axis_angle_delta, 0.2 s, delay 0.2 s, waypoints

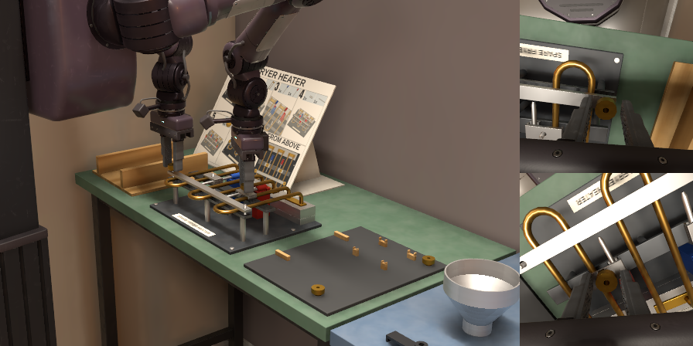R 429 -100 102, -1 1 -100, 54 84 0, 32. L 404 116 105, 0 0 -100, 12 99 0, 34. Base. Camera -755 -1248 702, 69 65 -33, 68 -73 0

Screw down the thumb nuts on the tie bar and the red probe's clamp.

right position: 0.0 -0.1 0.0; rotation: -0.05 -0.05 -1.00 3.3; gripper: 0.0
left rotation: -0.01 0.02 -1.00 2.5; gripper: 0.0
base: 0.0 0.0 0.0
